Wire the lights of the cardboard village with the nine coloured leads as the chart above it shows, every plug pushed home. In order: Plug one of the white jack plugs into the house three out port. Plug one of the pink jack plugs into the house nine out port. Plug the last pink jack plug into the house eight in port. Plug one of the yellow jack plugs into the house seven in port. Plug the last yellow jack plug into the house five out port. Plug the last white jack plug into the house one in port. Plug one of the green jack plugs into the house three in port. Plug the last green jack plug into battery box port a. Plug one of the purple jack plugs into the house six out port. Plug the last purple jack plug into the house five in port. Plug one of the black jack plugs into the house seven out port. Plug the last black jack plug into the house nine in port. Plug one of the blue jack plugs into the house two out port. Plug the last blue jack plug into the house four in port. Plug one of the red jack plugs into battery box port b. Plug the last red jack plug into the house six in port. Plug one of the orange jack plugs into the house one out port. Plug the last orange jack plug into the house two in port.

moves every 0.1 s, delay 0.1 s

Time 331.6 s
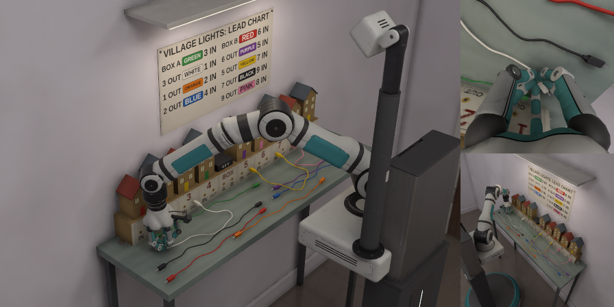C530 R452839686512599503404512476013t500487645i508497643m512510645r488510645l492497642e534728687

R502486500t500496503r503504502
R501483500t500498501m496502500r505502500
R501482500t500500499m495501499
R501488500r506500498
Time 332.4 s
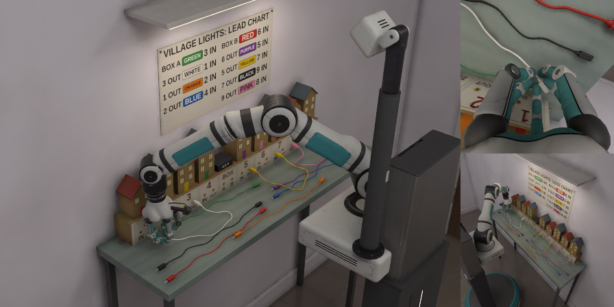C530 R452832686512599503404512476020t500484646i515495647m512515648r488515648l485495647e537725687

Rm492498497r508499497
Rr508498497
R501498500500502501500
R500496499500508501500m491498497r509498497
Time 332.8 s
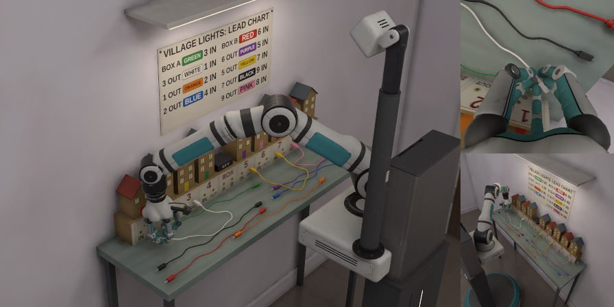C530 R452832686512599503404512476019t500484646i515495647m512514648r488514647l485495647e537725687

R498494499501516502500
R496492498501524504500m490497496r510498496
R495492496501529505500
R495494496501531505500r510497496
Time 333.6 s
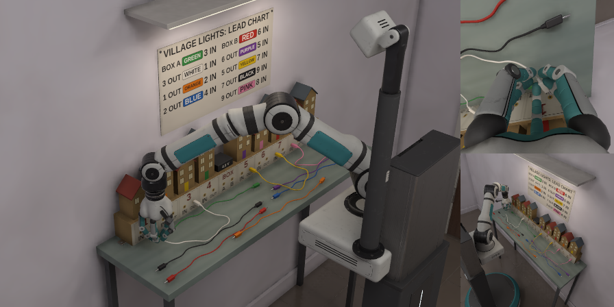C530 R447830683501600501413501549018t500484646i515495647m512513647r489514647l485495647e538723687

R494508501500516502500
R494507504500508501500r512497495
R496505505m487497495r513497495
R499502503
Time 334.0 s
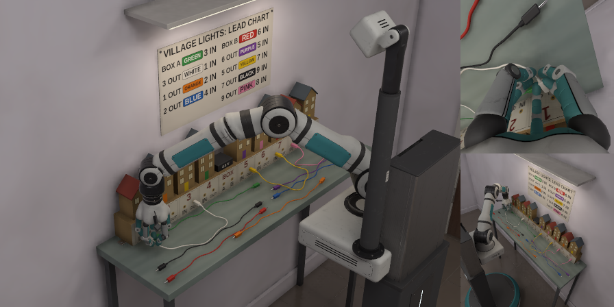C530 R443834684499600501424499566018t500484646i515495647m511513647r489513647l485495647e536725687

R501500501
Rm486497494
Rr514497494
R501499501501500501500
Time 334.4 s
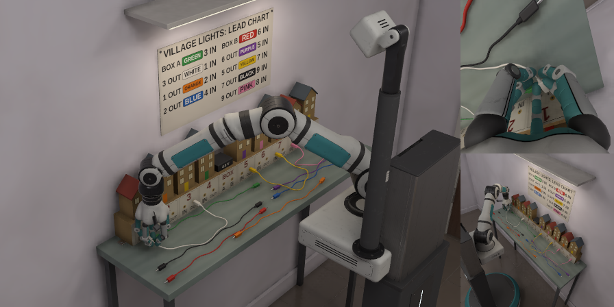C530 R443834684499600501424499565018t500484646i515495647m511513647r489513647l485495647e536726687

R499500503501501502500m485497494
R498500504502501502500
R498500504r515498494
R499499502
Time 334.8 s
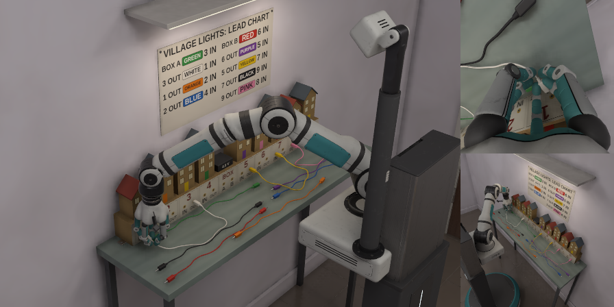C530 R442835686497600503425496566018t500483646i515495647m511513647r489513647l485495647e536726687

R499499502m484498494
R499498502r516498494
R499498502
Rm483498493r516498493
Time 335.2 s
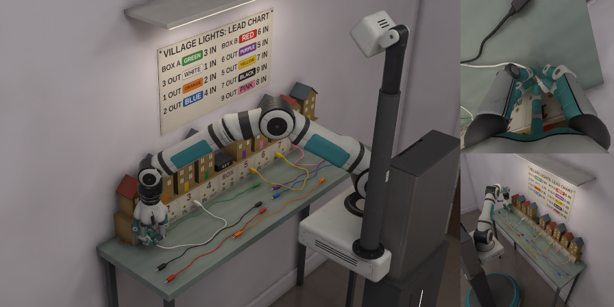C530 R441835687497600503425496566018t500483646i515495647m511513647r489513647l485495647e535727687

hold
Rr517498493
Rm482498493
hold
Rr518498493
hold
R501498501m481498493
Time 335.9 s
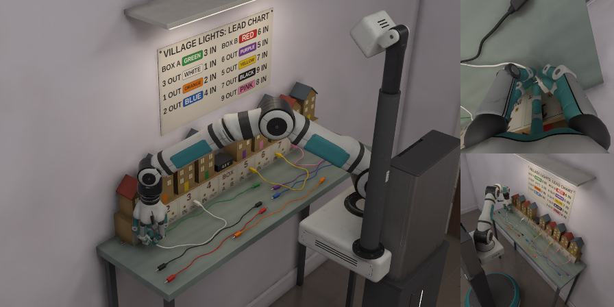C530 R441835687497600503425496566018t500484646i515495647m511513647r489513647l485495647e535727687

Rr519498493
hold
Rm481497492r519497493
Rm480497492
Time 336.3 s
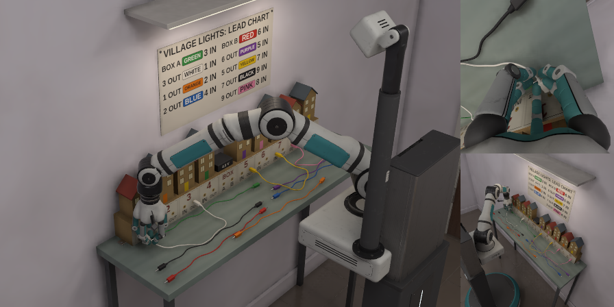C530 R441835687497600503425496566018t500484646i515495647m511513647r489513647l485495647e535727688

Rr520497492
R501497500500500501500
R501496501m480497491
R501495501501500501500r521497492
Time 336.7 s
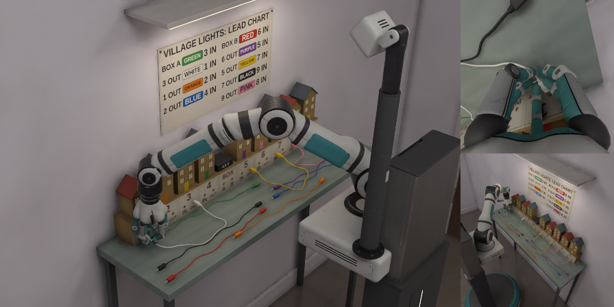C530 R441834687496600503425495566018t500484646i515495647m511513647r489513647l485495647e535727688

R500495501m479497491r521497491
R500495501502500502500
R500497502503500504500
R500498502504500505500
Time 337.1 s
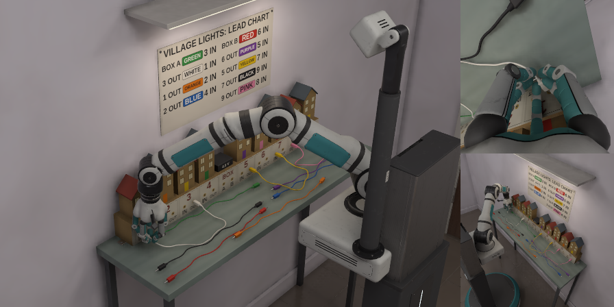C530 R440833687494600505425492566017t500484646i515495647m511513647r489513647l485495647e536726687

R499499502505500506500t500500501m478498491r522498491
R498499503506500507500
R497500504507500508500
R497500504508500509500r522499491
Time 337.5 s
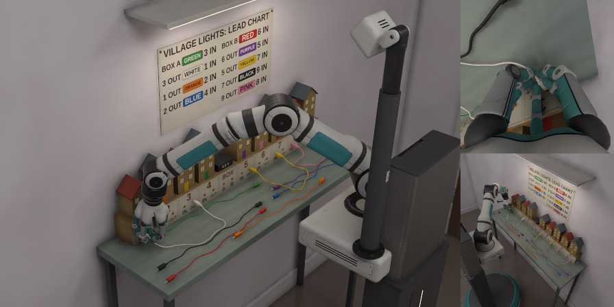C530 R440834688486598512426482565017t500483647i515495647m511512647r489512647l485495647e538723686

R496498504508500509500m477499491
R496497504506500508500m477500491r523501491
R496497504505500506500t500502499m477501491
R496497505504500505500m477502491r523503491
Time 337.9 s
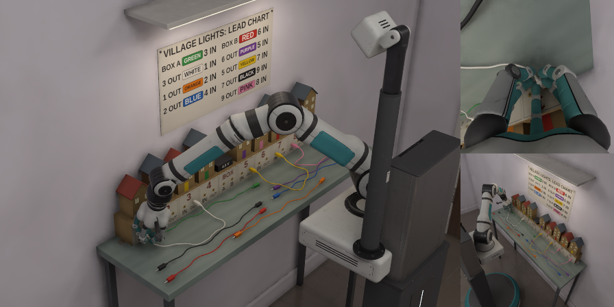C530 R438834689476595521429468563016t500482648i515495647m511510646r489510646l485495647e540721684

R496497504r524503491
R497496504t500502499m476503491
R497496504501500502500r524504492
Rr525504492
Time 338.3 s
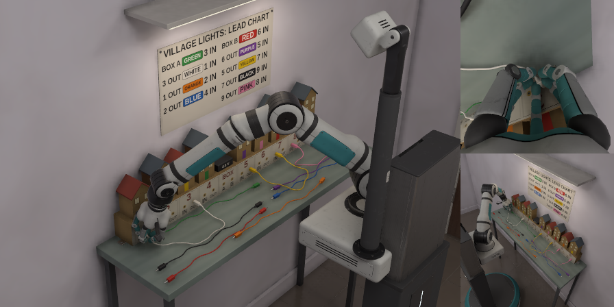C530 R438834690474594524430465562015t500484647i515495647m511511646r489511646l485495647e540721683

Rm476504492r525505492
R497496503t500501500i501499500m476505492r525506492l499500500
R501496500t500497499i505498500m478509492r523510492l495499500
R505497496t500492500i508497500m480513493r520514493l492498500
R507497495t500487499i510497500m483516492r518517492l490497500
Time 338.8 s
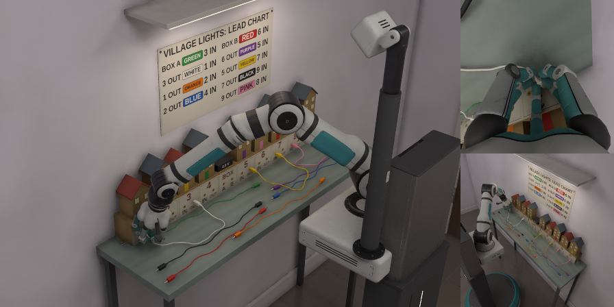C530 R438834689473593524430464562017t500484646i516495647m511513646r489513646l484495646e541720683

R507497494t500483500i511497500m486517493r514518493l489496500
R507496494t500488500i510497500m489517493r512517493l490496500
R506493495t500495501m488514493r512514493
R505488495m491508495r510508495
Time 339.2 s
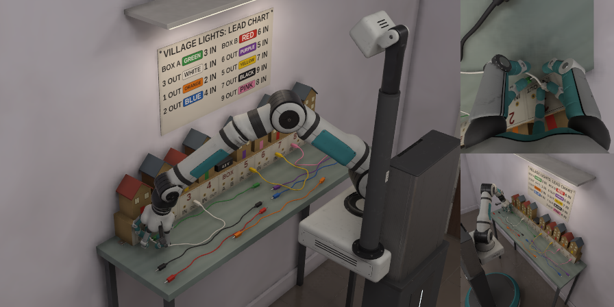C530 R441835687473593524430464562049t500467645i528491646m512530645r489530645l472491646e542718682

R504485494m494502498r506502498
R501482492m506494504r493494504
R498479490m509492505r491492505
R498484492r492492504
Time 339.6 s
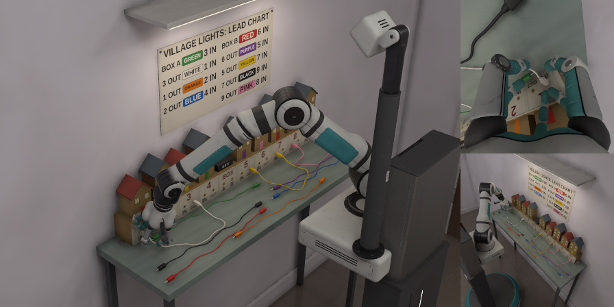C530 R442829684472593524430463562057t500466646i531490646m508537642r493538643l469490646e545716681

R500493496m507494502r493494502
Rm505496501r495495501
Rr496497500
Rt500499500i501499500m502499500r498499500l499500500
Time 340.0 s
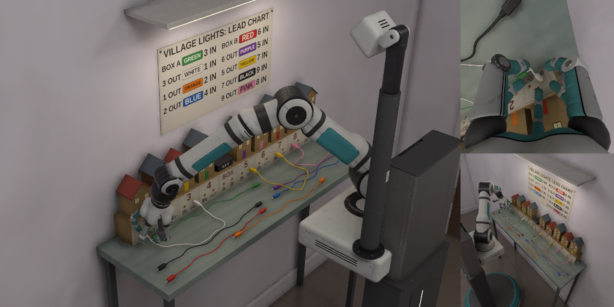C530 R441825682472593524430463562051t500466646i531490646m518529647r482529647l469490646e546715680

R506499501500496499500t500496500i505498500m503503500r497503500l495499500
R511499503499490496500t500492500i508497500m505506500r495506500l492498500
R518499505498482492500t500490500i510497500m506508500r494509500l490497500
R524500506497475490500t500489500i511497500m507509500r493509500l489496500
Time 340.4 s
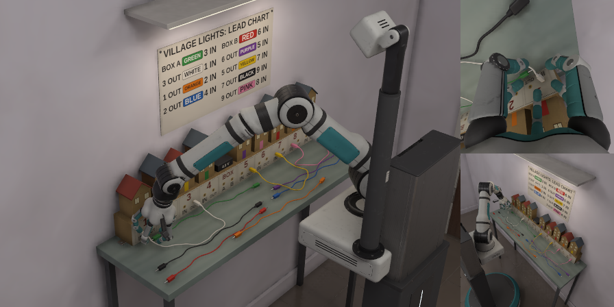C530 R443825682473594522425466557058t500462646i535488646m522530647r479530647l465489646e547714681

R526500508496472489500t500489500i511497500m507510500r493510500l489496500
R524500509496471488500t500489500i511496500m507510500r493510500l489496500
R520501512496471487500t500489500i511496500m507510500r493510500l489496500
R517502514497471487500t500489500i512496500m507510500r493510500l488496500
